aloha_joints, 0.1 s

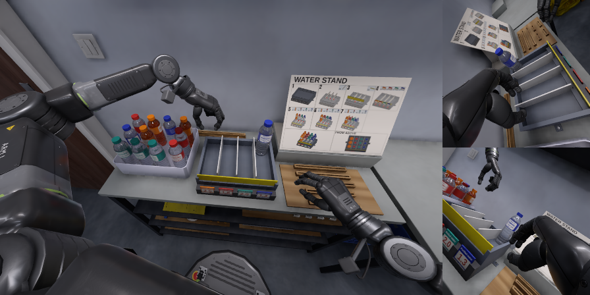R joints 54 76 -87 136 -54 -22 116, 386 -133 151, 51 48 -71, 52 48 70, 16, tips 15 31 124, 24 62 126, 6 62 126, -10 40 66, -21 39 60. L joints 97 58 -86 98 111 -64 -31, 482 210 232, 1 0 -100, -37 93 0, 35, tips 15 -22 124, 24 -72 125, 6 -72 125, -10 -41 66, -21 -39 60. Torso joints 277. Base. Head 19 45. Camera 94 26 586, 63 23 -74, 32 -95 -2
[1.697, 1.020, -1.509, 1.719, 1.942, -1.114, -0.541, 0.37, 0.015, -0.022, 0.124, 0.024, -0.072, 0.125, 0.006, -0.072, 0.125, -0.010, -0.041, 0.066, -0.021, -0.039, 0.060, 0.939, 1.334, -1.518, 2.365, -0.938, -0.388, 2.030, 0.16, 0.015, 0.031, 0.124, 0.024, 0.062, 0.126, 0.006, 0.062, 0.126, -0.010, 0.040, 0.066, -0.021, 0.039, 0.060, 0.277, 0.000, 0.000, 0.000, 0.326, 0.783]

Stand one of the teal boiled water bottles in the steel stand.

[1.707, 1.187, -1.532, 1.810, 1.920, -1.102, -0.491, 0.36, 0.015, -0.022, 0.124, 0.024, -0.072, 0.125, 0.007, -0.072, 0.125, -0.010, -0.041, 0.066, -0.021, -0.039, 0.059, 0.938, 1.333, -1.518, 2.364, -0.939, -0.389, 2.030, 0.16, 0.015, 0.031, 0.124, 0.024, 0.062, 0.126, 0.006, 0.062, 0.126, -0.010, 0.040, 0.066, -0.021, 0.040, 0.060, 0.278, 0.000, 0.000, 0.000, 0.325, 0.782]
